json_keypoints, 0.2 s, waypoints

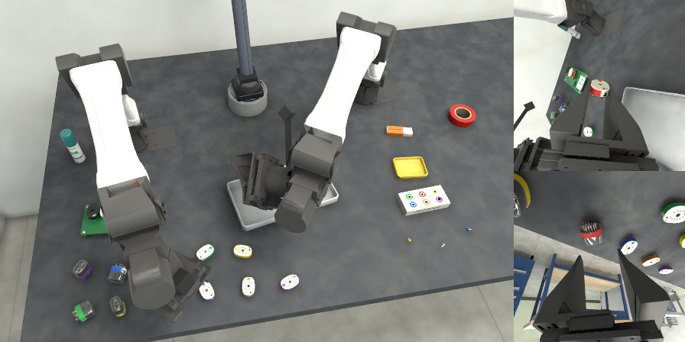R 477 -264 56, 24 21 -95, -66 75 -1, 51. L 264 -87 119, -54 -71 -46, -11 60 -79, 23. Camera 788 -183 820, -56 15 -81, 26 97 -1
{"right": {"points": [448.0, -288.5, 169.5, 500.7, -290.5, 56.0, 454.0, -236.9, 55.7]}, "left": {"points": [329.1, -2.2, 174.3, 261.8, -73.8, 102.2, 266.7, -99.8, 136.4]}}

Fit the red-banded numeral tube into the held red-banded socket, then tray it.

{"right": {"points": [447.8, -289.9, 167.0, 500.0, -292.1, 53.3, 453.4, -238.4, 53.1]}, "left": {"points": [329.1, -2.2, 174.3, 262.4, -76.8, 106.1, 266.2, -96.8, 132.4]}}
